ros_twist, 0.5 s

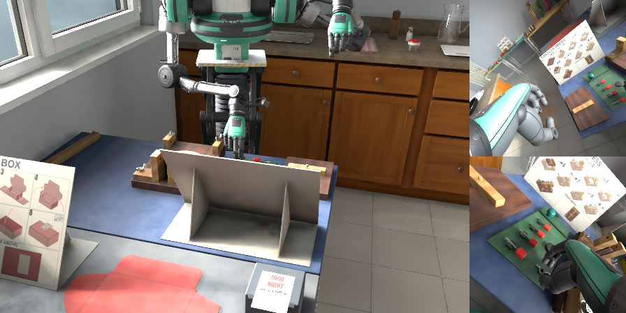R 367 34 788, 0 0 -100, 99 -10 0, 22, tips 15 28 124, 24 66 125, 6 65 125, -10 40 67, -21 39 60. L 399 332 1159, 0 0 -100, -98 21 0, 15, tips 18 -26 107, 17 -68 108, 6 -43 74, -10 -40 66, -21 -40 59. Base. Camera 1833 27 1542, -89 -1 -46, -1 100 0

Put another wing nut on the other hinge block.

right_twist: {linear: {x: -0.001, y: 0.000, z: -0.031}, angular: {x: 0.00, y: 0.00, z: 0.02}}
right_gripper: {position: 0.022}
right_thumb: {thumb_x: 0.000, thumb_y: 0.000, thumb_z: 0.000}
right_index: {index_x: 0.000, index_y: 0.000, index_z: 0.000}
right_middle: {middle_x: 0.000, middle_y: 0.000, middle_z: 0.000}
right_ring: {ring_x: 0.000, ring_y: 0.000, ring_z: 0.000}
right_little: {little_x: 0.000, little_y: 0.000, little_z: 0.000}
left_twist: {linear: {x: 0.000, y: 0.000, z: 0.000}, angular: {x: 0.00, y: 0.00, z: 0.00}}
left_gripper: {position: 0.015}
left_thumb: {thumb_x: 0.000, thumb_y: 0.000, thumb_z: 0.000}
left_index: {index_x: 0.000, index_y: 0.000, index_z: 0.000}
left_middle: {middle_x: 0.000, middle_y: 0.000, middle_z: 0.000}
left_ring: {ring_x: 0.000, ring_y: 0.000, ring_z: 0.000}
left_little: {little_x: 0.000, little_y: 0.000, little_z: 0.000}
cmd_vel: {linear: {x: 0.000, y: 0.000}, angular: {z: 0.000}}
